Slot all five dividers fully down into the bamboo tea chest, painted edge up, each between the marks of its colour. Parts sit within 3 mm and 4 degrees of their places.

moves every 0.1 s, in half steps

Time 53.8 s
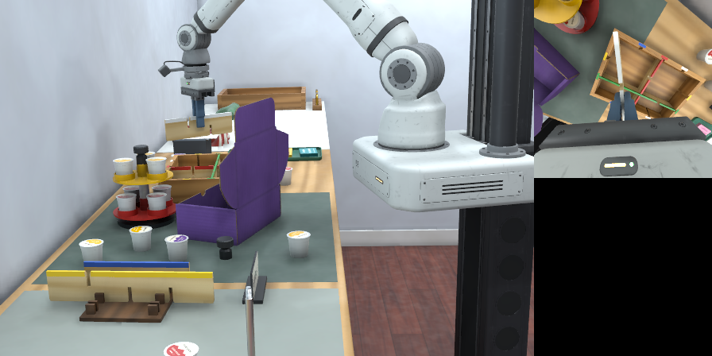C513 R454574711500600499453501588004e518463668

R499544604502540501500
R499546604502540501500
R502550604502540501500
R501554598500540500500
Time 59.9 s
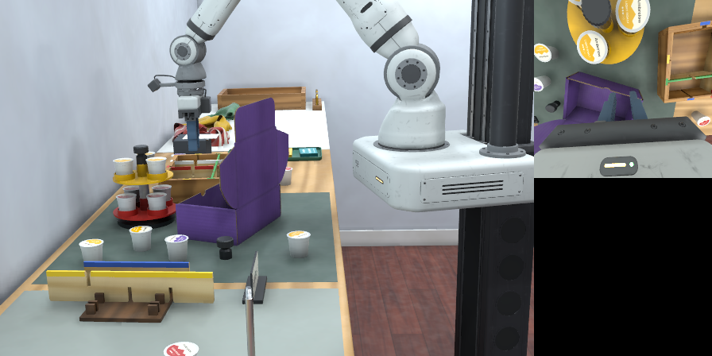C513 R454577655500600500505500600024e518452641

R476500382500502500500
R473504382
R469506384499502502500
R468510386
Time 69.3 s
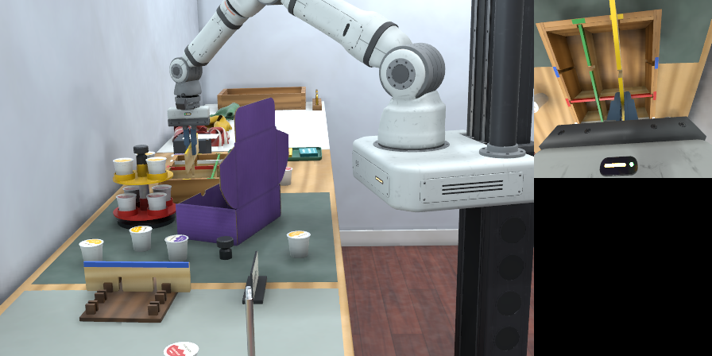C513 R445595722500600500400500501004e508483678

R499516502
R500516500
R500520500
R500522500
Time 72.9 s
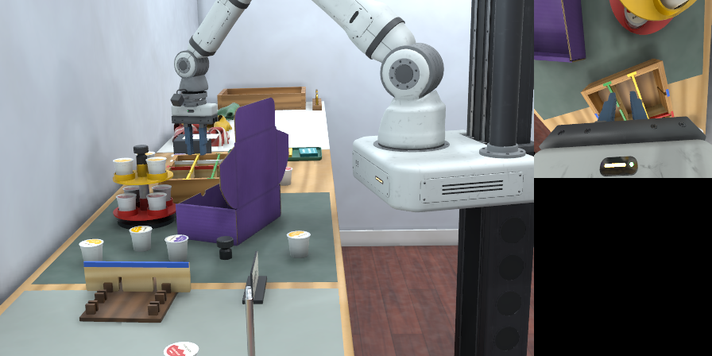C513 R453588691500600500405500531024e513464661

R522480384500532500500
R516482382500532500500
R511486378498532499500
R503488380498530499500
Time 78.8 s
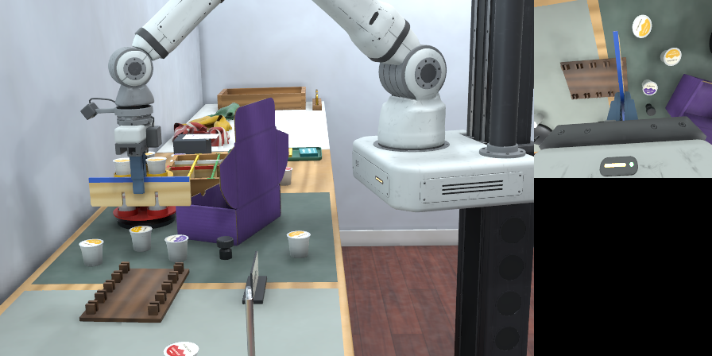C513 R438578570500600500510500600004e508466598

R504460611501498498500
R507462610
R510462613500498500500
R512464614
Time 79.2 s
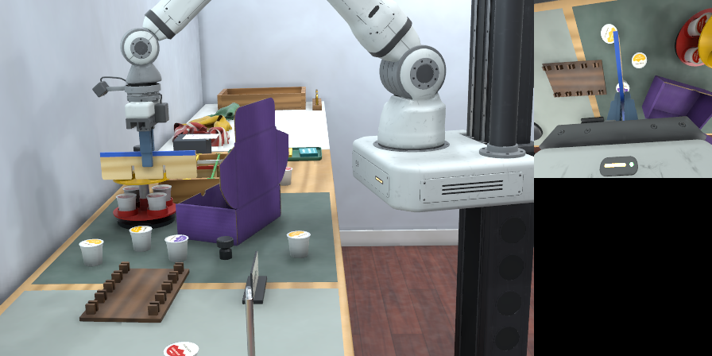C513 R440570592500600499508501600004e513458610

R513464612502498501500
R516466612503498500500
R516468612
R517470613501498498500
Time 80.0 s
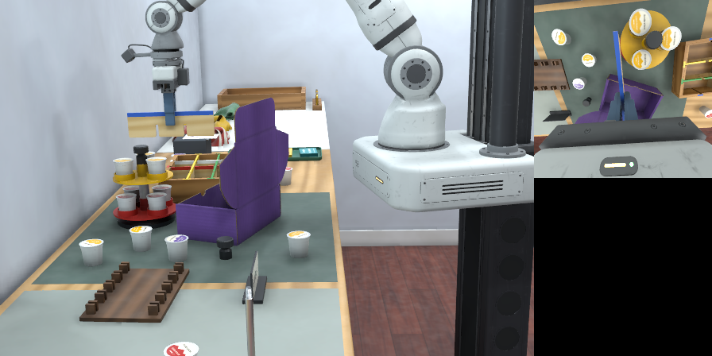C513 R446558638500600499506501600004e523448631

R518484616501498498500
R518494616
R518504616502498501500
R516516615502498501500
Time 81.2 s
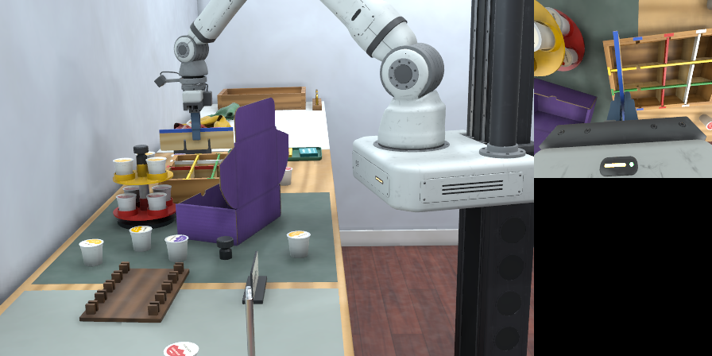C513 R453582701500600499502501600004e516462663

R507580570502498501500
R505566549
R501550528
R500526510
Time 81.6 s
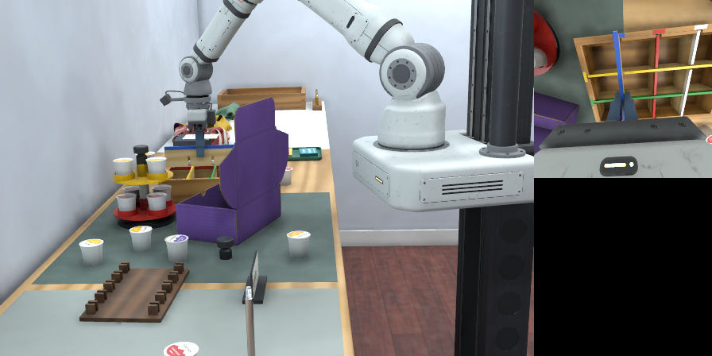C513 R453594710500600500501500600004e511472672

R500510503
hold
hold
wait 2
R500504500
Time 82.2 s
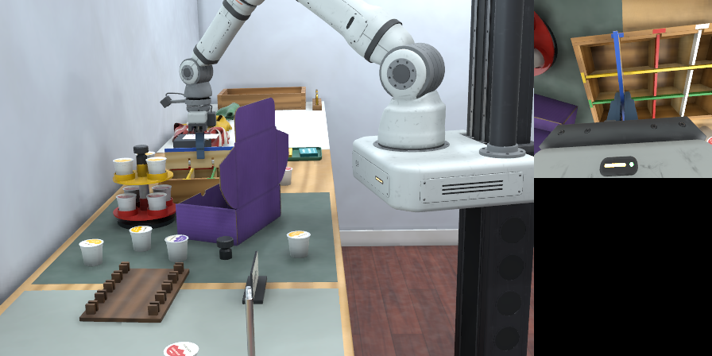C513 R453595710500600500501500600004e511473672

R500508500
R501512498
R501512498
R501512498
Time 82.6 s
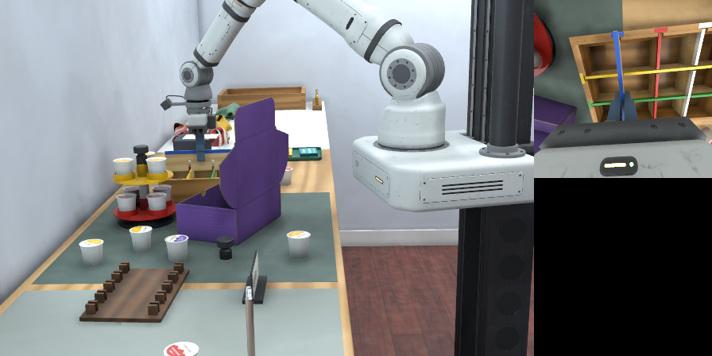C513 R453597710500600500501500600004e510474673

R500512500
R500512500
R500512500
R500510500
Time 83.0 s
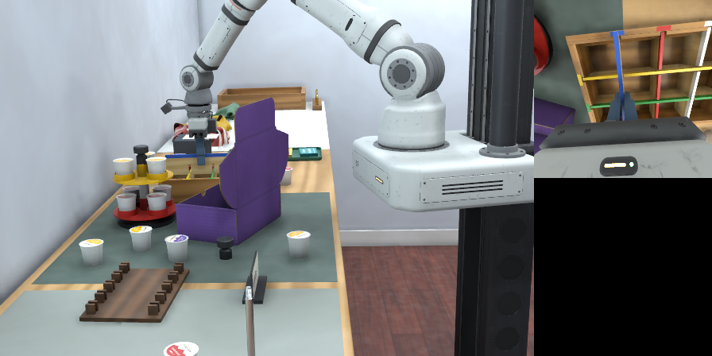C513 R453599710500600500501500600004e509475673

R500512500
R500512500
R500512500
R500512500
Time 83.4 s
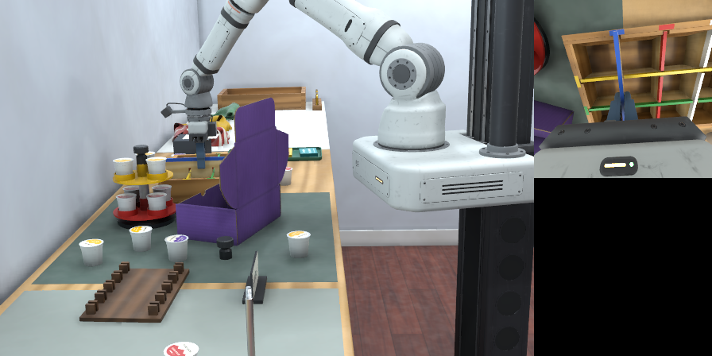C513 R453602710500600500501500600004e509477674

R500512500
R500512500
R500510500
R500510500
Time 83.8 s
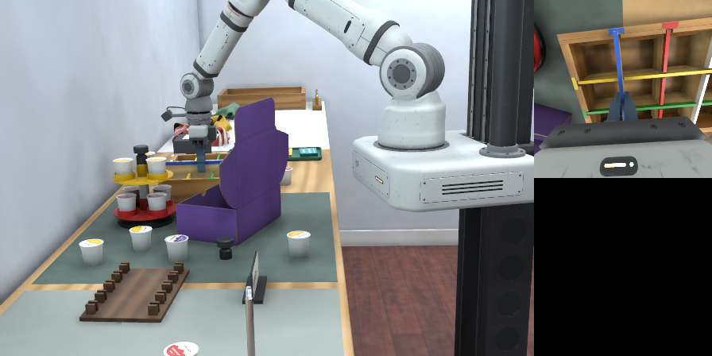C513 R453604710500600500501500600004e508478674

R500512500
R500512500
R501512498
R501512498
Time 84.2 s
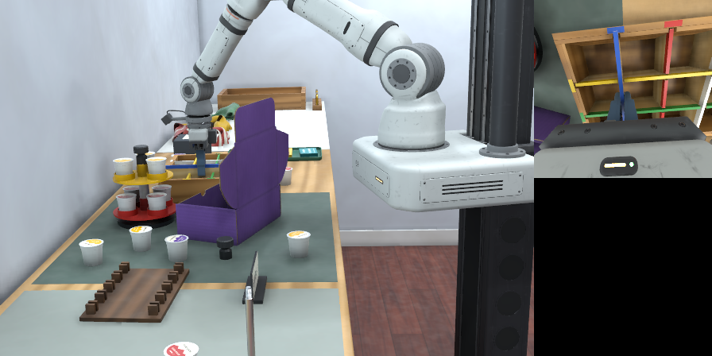C513 R453607710500600500501500600004e507480675

R500512500
R500512500
R500510500
R502512501
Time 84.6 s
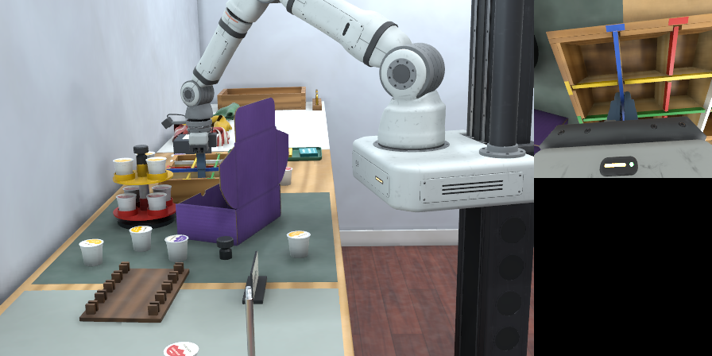C513 R453609710500600500501500600004e506481675

R500512500
R500512500
R500510500
R500510500
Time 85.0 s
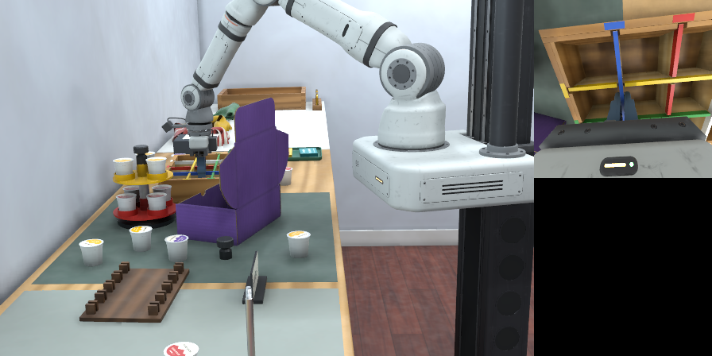C513 R453612710500600500501500600004e505483676

R500508500
hold
hold
R500500500
hold
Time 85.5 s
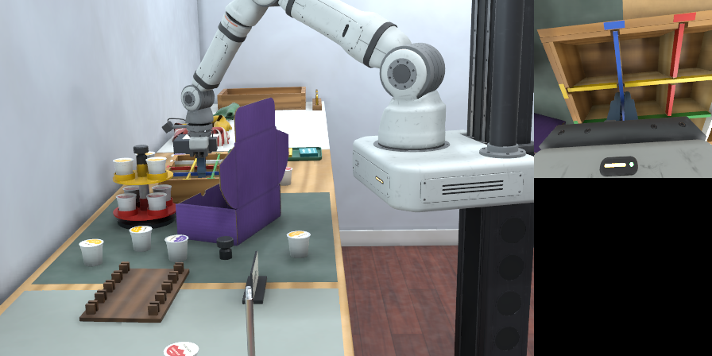C513 R453612710500600500501500600004e505483676

hold
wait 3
R500500500500500500520
hold
hold
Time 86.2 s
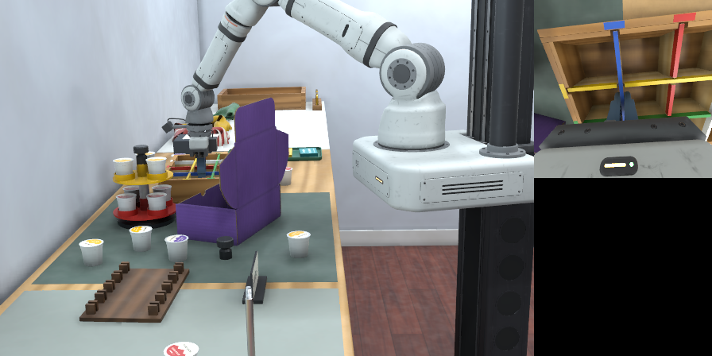C513 R453612710500600500501500600008e505483676

hold
hold
hold
R500494500
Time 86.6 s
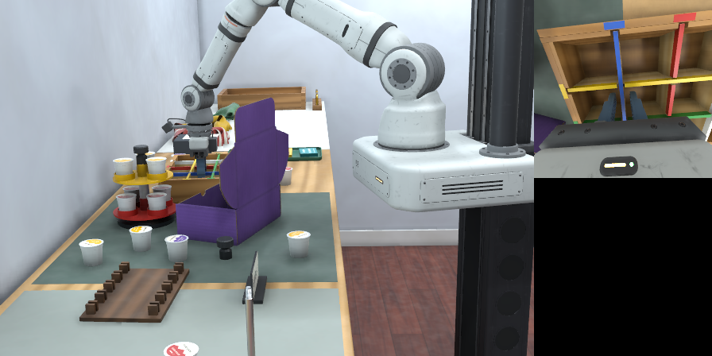C513 R453612710500600500501500600024e505483676

R500482500
R501460498
R501436498
R500418500
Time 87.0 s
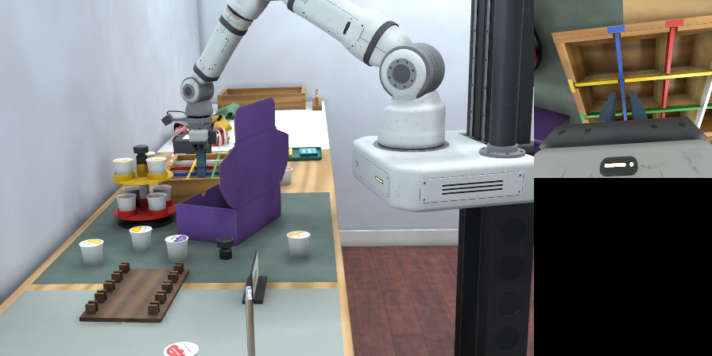C513 R453605710500600500501500600024e508479674

R502408501
R502408501
R500414500
R500430500
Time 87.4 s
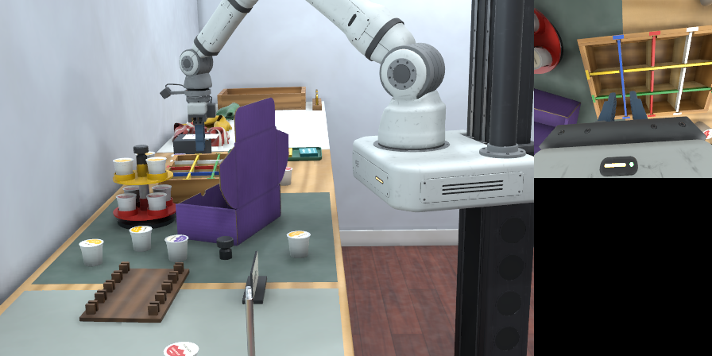C513 R453587710499600500501500600024e514468670

R500452500
R500474500
R500490500
hold
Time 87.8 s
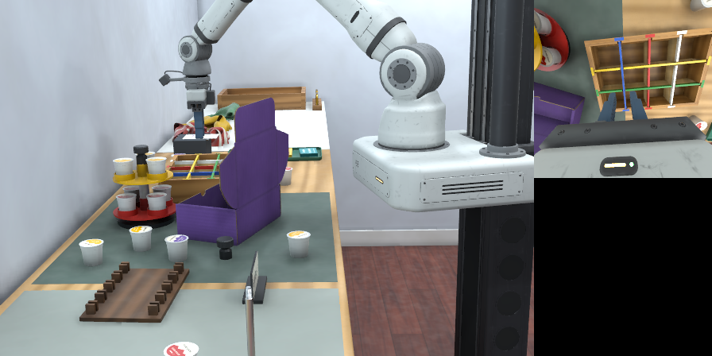C513 R453580710500600500501500600024e516465669

hold
hold
hold
hold
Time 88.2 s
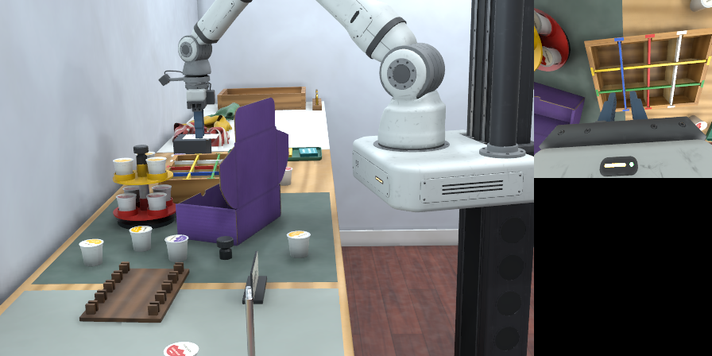C513 R453580710500600500501500600024e516465669

hold
hold
hold
hold
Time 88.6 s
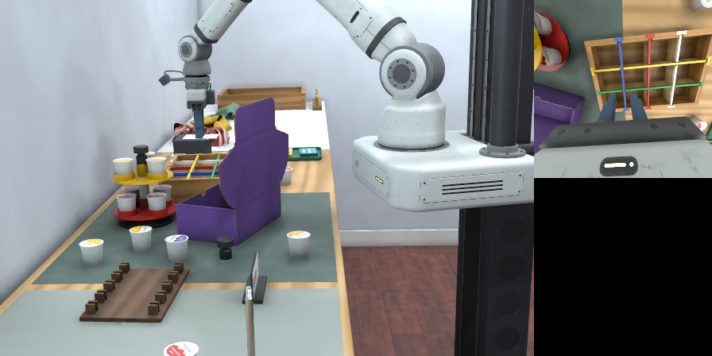C513 R453580710500600500501500600024e516465669

done
